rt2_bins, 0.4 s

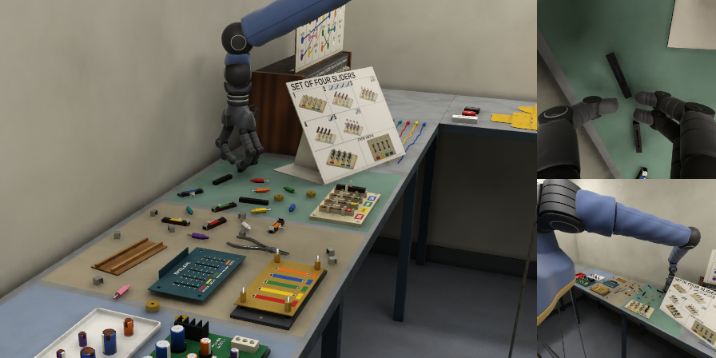R 638 -861 875, -1 1 -100, -59 81 1, 22, tips 0 -23 159, 15 22 160, -15 22 160. Base. Camera 902 998 1465, -18 -93 -32, -98 18 2

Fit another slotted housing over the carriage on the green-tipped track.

0 127 128 121 128 128 130 218 128 128 128 128 128 128 128 128 128 128 128 128
